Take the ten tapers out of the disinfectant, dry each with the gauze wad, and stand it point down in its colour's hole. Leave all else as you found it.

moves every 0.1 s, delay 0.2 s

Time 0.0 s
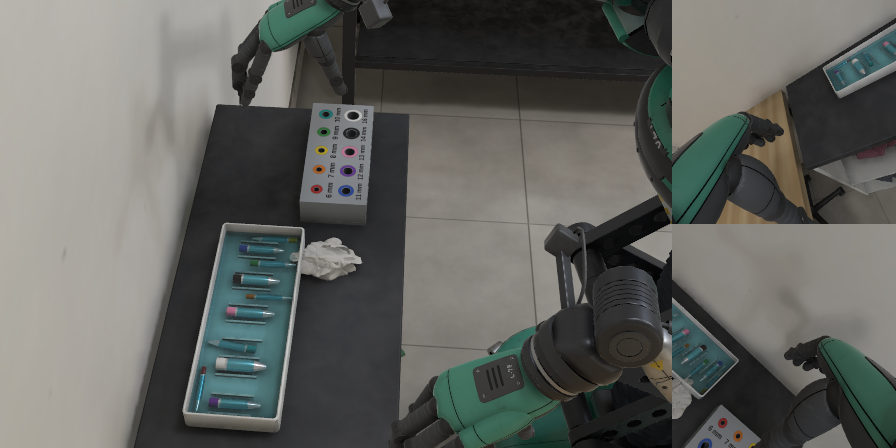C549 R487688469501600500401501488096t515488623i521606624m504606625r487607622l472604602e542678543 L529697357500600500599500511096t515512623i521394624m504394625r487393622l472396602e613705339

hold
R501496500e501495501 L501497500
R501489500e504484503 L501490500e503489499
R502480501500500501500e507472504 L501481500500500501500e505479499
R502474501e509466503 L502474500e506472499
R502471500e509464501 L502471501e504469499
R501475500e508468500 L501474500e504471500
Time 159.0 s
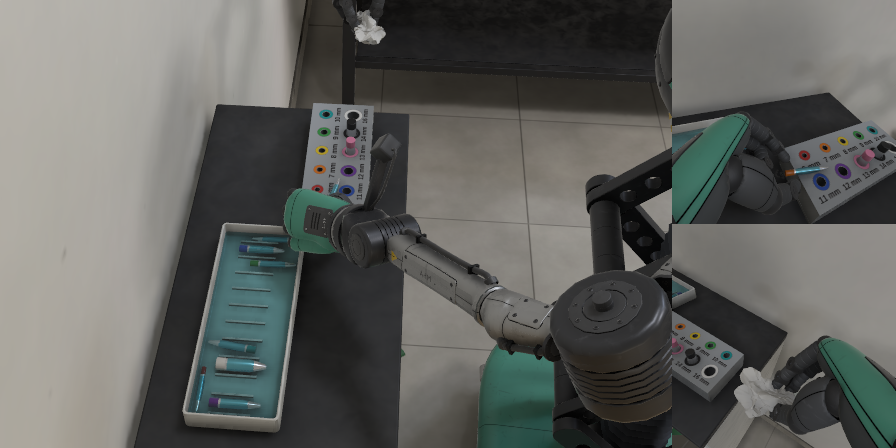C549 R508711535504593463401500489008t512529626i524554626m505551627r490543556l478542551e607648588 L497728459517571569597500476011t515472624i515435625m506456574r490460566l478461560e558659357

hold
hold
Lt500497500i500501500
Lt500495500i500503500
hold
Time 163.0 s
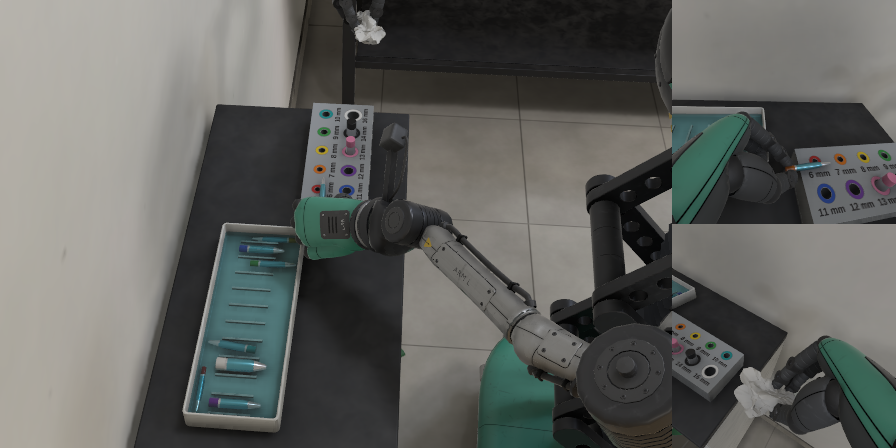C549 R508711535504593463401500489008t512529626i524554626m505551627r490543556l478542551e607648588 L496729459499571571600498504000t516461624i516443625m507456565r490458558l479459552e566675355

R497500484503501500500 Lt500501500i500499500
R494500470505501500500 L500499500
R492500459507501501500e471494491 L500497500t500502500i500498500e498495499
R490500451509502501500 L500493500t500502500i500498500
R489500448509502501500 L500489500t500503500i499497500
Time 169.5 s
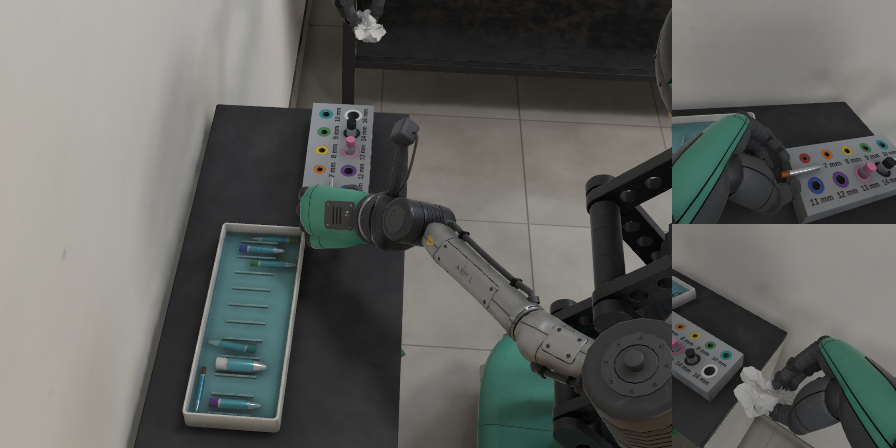C549 R509711535504593463401500489008t512529625i524553626m507551628r490543556l478542551e607648588 L499726459504571571600500494012t515472624i515434626m507456574r490460566l479461559e566671353

L500506500
L500504500
L500503500500500501500
hold
hold
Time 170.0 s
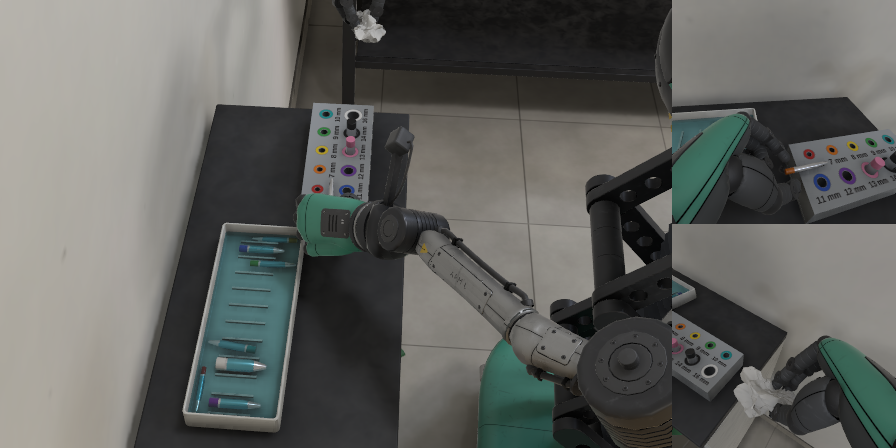C549 R509711535504593463401500489008t512529625i524553626m507551628r490543556l478542551e607648588 L498729459505571570600500493012t515472624i515434626m507456574r490460566l479461559e565671354

hold
hold
Lt500497500i500503500
Lt500495500i500505500
Lt500495500i500505500
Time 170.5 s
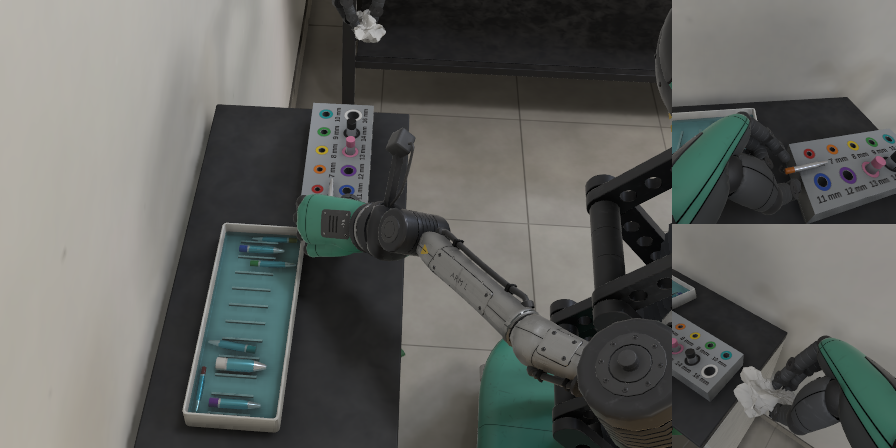C549 R508711535504593463401500489008t512529625i524553626m507551628r490543556l478542551e607648588 L498729459504571570600501493012t515472624i515434626m507456574r490460566l479461559e565672354

Lt499495500i500506500
Lt500496500i501506500
Lt500496500i501506500
Lt500496500i501506500
Lt500495500i501506500
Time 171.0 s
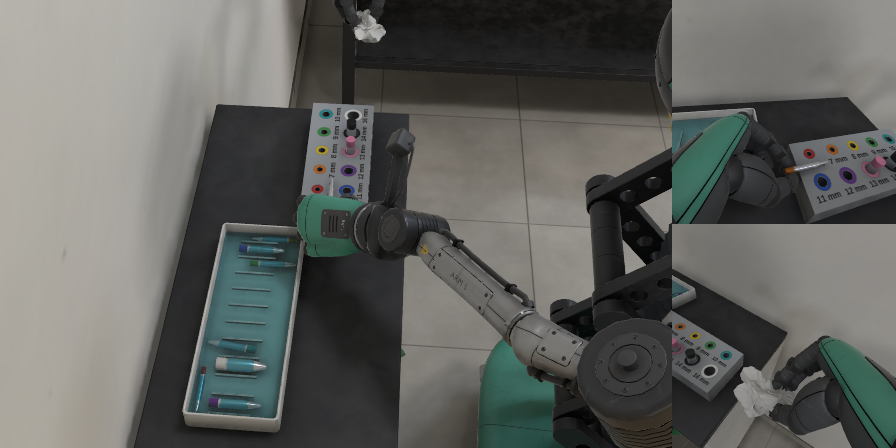C549 R508711535504593463401500489008t512529625i524553626m507551628r490543556l478542551e607648588 L498729459504571570600501493000t515465624i516443626m507456574r490460566l479461559e565672354

Lt500497499i500505498
Lt501492497i501510496m500500498r500500498l500500498
Lt501486494i502513494m500500497r500500497
Lt502482494i502510495m500500497l501500497
Lt502487496i501506497m500500497r500500497
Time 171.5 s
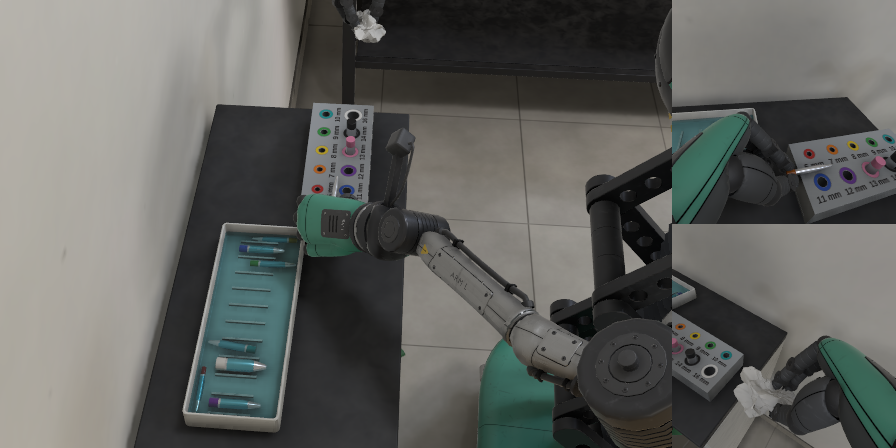C549 R508711535504593463401500489008t512529625i524553626m507551628r490543556l478542551e607648588 L498729459504571570600501493000t515465625i517449626m507456573r490460565l479461558e565672354

Lt502494498i501504498m500500497r500500497l501499497
Li501507498m500500497
Li501507497m500500497r500500497l500500498
Lt501495499m500500497r500499498l500499498
hold
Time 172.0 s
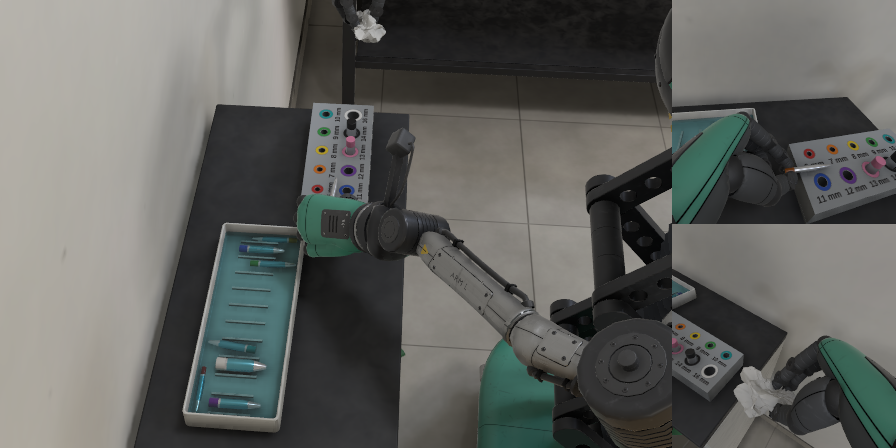C549 R508711535504593463401500489008t512529625i524553626m507551628r490543556l478542551e607648588 L498729459504571570600501493000t515463624i516445626m507456568r490460561l479460554e565672354

hold
L500498500t501493498r500499499
L500497500
L500494500m500499499
L500490500
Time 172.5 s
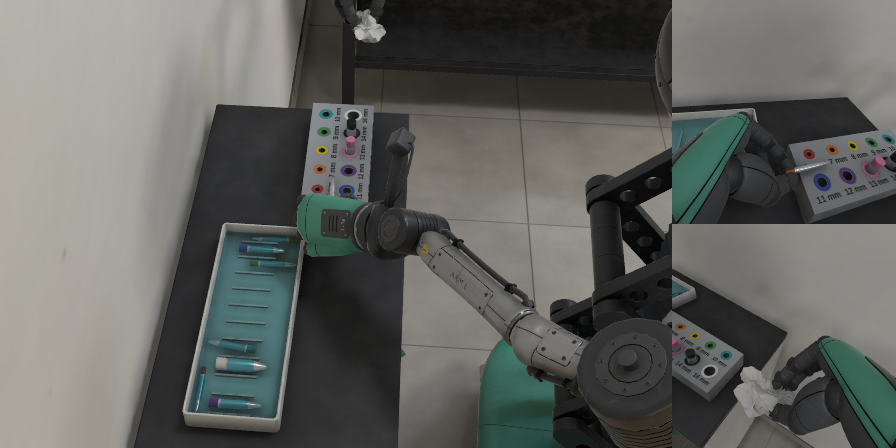C549 R508711535504593463401500489008t512529625i524553626m507551628r490543556l478542551e607648588 L498729459504571570600501493000t515464624i516446625m507456566r490459559l479459553e565672354

L500485500499501500500r499499499
L500482501496502500500m500500499
L500480504489507502500
L500481507481511504500
L500481510475515506500t501491497i501507498l500499499e476474515
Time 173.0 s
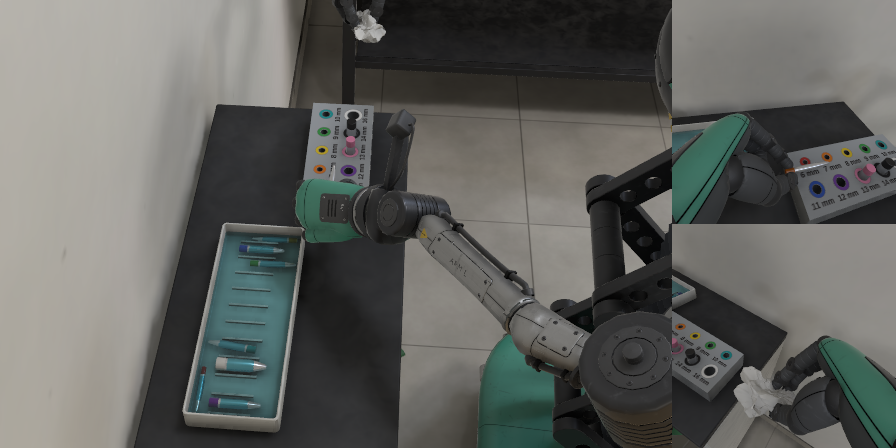C549 R509711535504593463401500489008t512529625i524553626m507551628r490543556l478542551e607648588 L498722459506574567600501491000t515463624i516446625m507455565r490458558l479459553e564668353

Re499496500 L502482511471517508500m500500499r500499499
L502482511470518510500i501508497r500499498
L503484512470519512500t502491497i502510497m500500499l500500499
L503486511472518515500t502490497i502510496m500500499
L503488511473518517500
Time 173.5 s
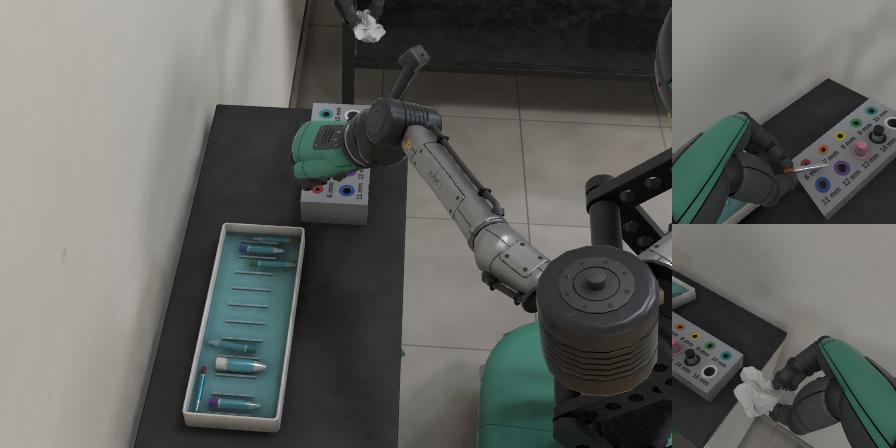C549 R508711535504593463401500489008t512529625i524553626m507551628r490543556l478542551e607647588 L498714462506597524593504463000t515463624i516445625m507455564r490457557l478458552e553657361

L504491510475518518500e485483524
L505494510476518520500
L505495508478517522500
L505496508480517523500t502489496
L505497508482518523500
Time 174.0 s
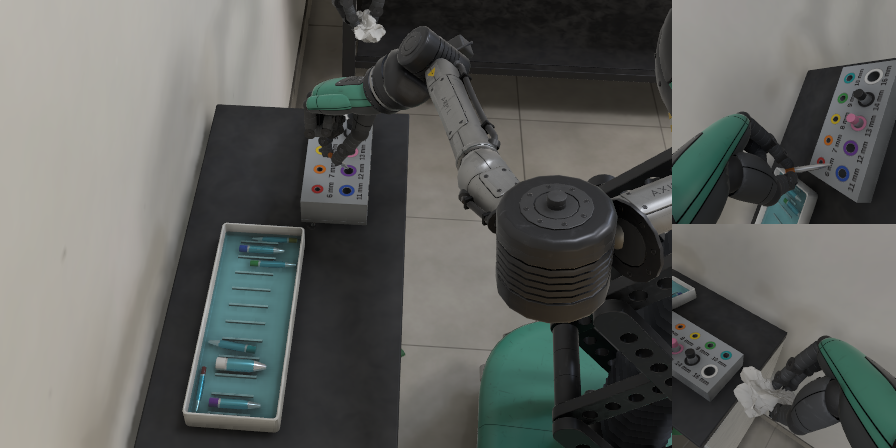C549 R508711535504593463401500489008t512529625i524553626m507551628r490543556l478542551e607647588 L499709465474595481574507433000t515463624i517446625m507455563r490457556l478458551e545649373

L504498509486521522500
L503499511492526517500e503496494
L501501513496530510500i501511496e506494487
L500502514499533505500t503488496i502512496e509493481
L499503514500533501500t503487495i502513495e508493484
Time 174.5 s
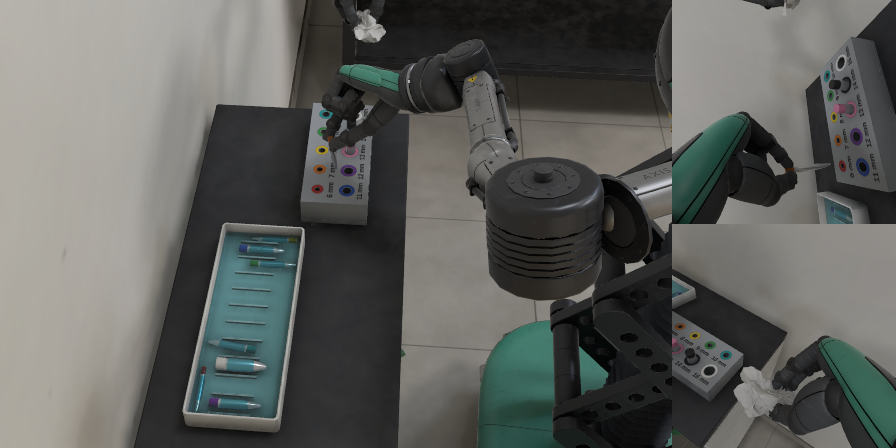C549 R508711535504593463401500489008t512529625i524553626m507551628r490543556l478542551e607647588 L499707470434572479539509408000t515462624i517445625m507455563r490457556l478458551e543647377

L499504512501527500500e505493491
L499509509501519499500
L499512505501511499500
L499513502t502489496i502511496
L500512500t502493498i501506498
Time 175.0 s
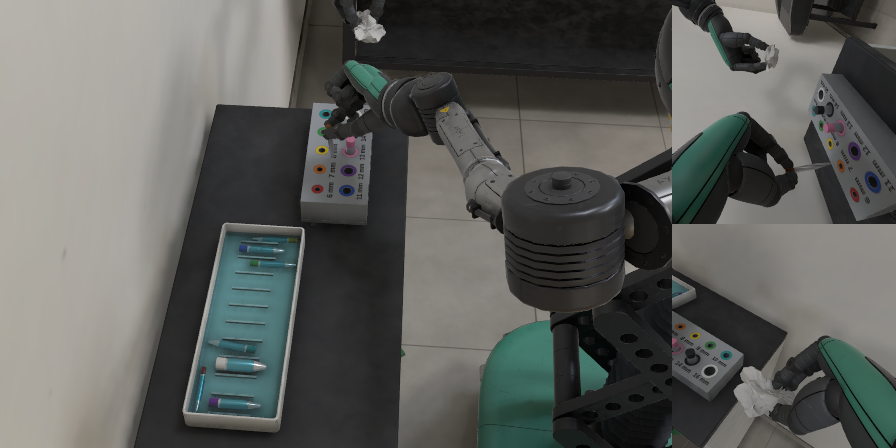C549 R508711535504593463401500489008t512529625i524553626m507551628r490543556l478542551e607647588 L499710478430570511494509401000t515462624i516446625m507455563r490457556l478458551e545643372

L500508499t502494499i501505499
L500504499m500500501r500500501l501500501
Li501506498m500500502r500501501
Lt501495498
hold
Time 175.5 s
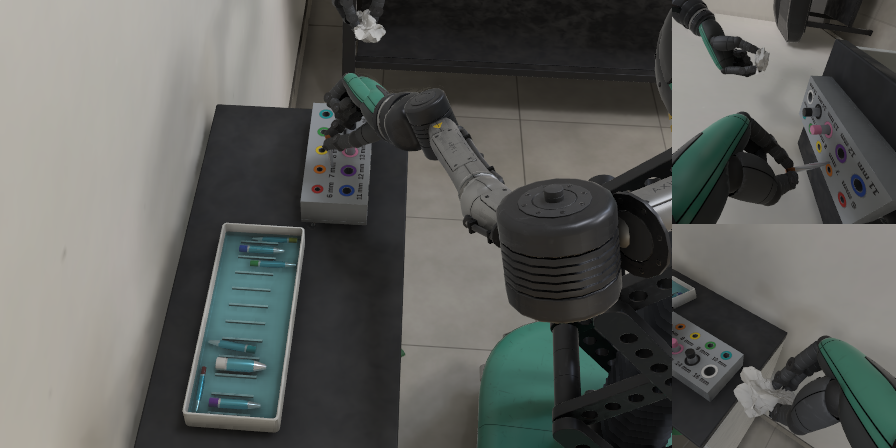C549 R508711535504593463401500489008t512529625i524553626m507551628r490543556l478542551e607647588 L499715478430571512492510401000t516462624i516445626m507455563r490457557l478458551e545647372

hold
L499500501498500501500
L497501501495500501500
L496502501493500501500
L496502501493500500500
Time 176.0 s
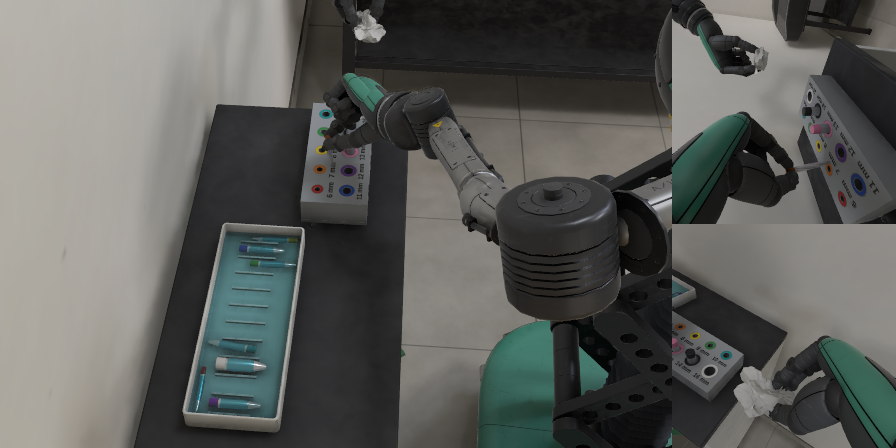C549 R509711535504593463401500489008t512529625i524553626m507551628r490543556l478542551e607647588 L499715478430570511492508401000t516463624i516445626m507455565r490458557l478458552e545647373

L496502501496499500500
L496502501
L496503502
L496503502
L497504502
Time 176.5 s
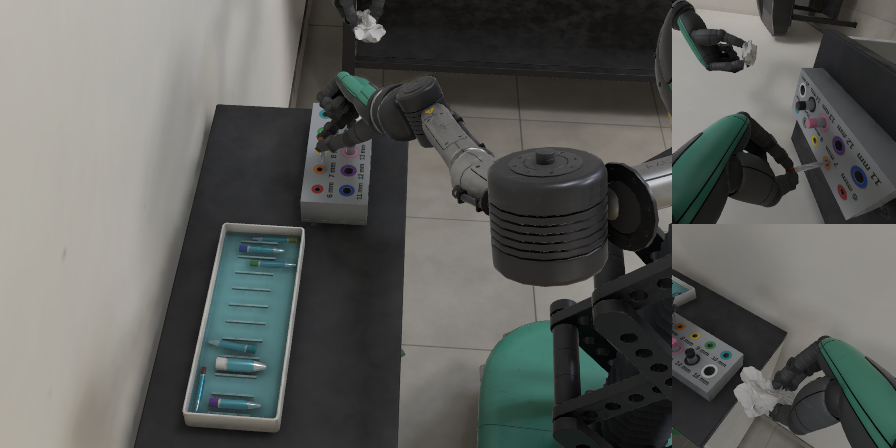C549 R508711535504593463401500489008t512529625i524553626m507551628r490543556l478542551e607647588 L496716478429571505493500400000t516463624i516445626m507455565r490458557l478458552e543643377

L498504501t501493498i501507497
L501498499t501491498i501509497m500500499
Lr500499499
Lt500495498m500500498l500500499
Lt500494498i501507498
